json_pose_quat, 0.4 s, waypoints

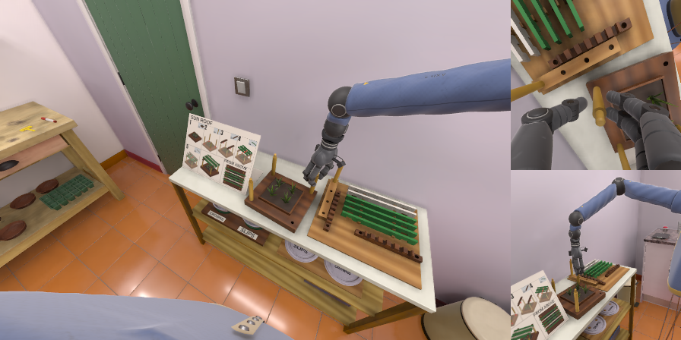R 755 56 134, -1 2 -100, -85 53 2, 30, tips 0 -26 176, 15 27 178, -15 27 178. Base. Camera 131 34 747, 63 33 -71, 46 -89 0
{"arm": {"position": [0.755, 0.056, 0.134], "rotation": [0.001, -0.484, 0.875, 0.013], "gripper": 0.030, "thumb": [0.000, -0.026, 0.176], "index": [0.015, 0.027, 0.178], "middle": [-0.015, 0.027, 0.178]}, "base": [0.000, 0.000, 0.000]}

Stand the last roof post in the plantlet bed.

{"arm": {"position": [0.755, 0.057, 0.148], "thumb": [0.000, -0.027, 0.177], "index": [0.015, 0.026, 0.178], "middle": [-0.015, 0.026, 0.178]}}
